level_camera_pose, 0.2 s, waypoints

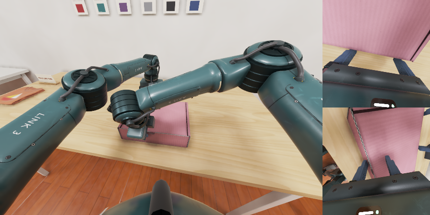R -59 327 290, 8 87 49, 13 -49 86, 51. L -49 345 510, 0 100 1, -99 0 15, 106. Base. Head 0 38. Camera 1188, 0 62 79, 100 0 0
R485582322508587549513451586051 L488586377500600501401500515106 B500500500 E500500

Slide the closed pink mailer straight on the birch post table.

R485582323509587549514450586050 L488586377500600500401500515106 E500501
